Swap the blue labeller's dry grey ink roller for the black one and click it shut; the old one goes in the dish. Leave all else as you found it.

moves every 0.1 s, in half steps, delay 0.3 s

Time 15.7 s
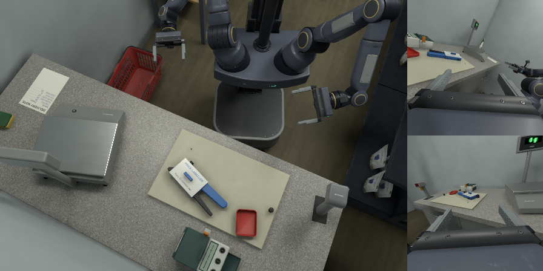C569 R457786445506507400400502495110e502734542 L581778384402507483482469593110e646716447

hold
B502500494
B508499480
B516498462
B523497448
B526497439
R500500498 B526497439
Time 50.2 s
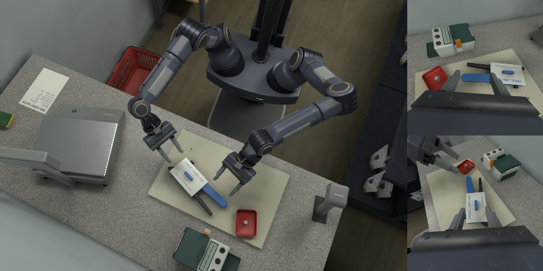C569 R468783337548569446426500433046e485723430 L511788309447569451432500573070e611741376

hold
hold
hold
hold
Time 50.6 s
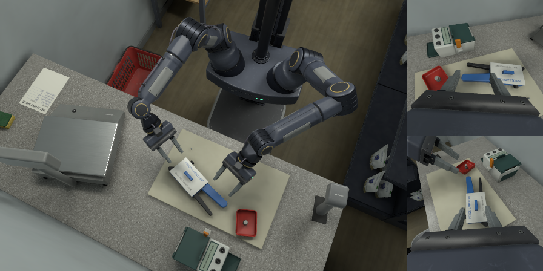C569 R468783337548569446426500433046e485723430 L511788309447569451432500573070e611741376

done
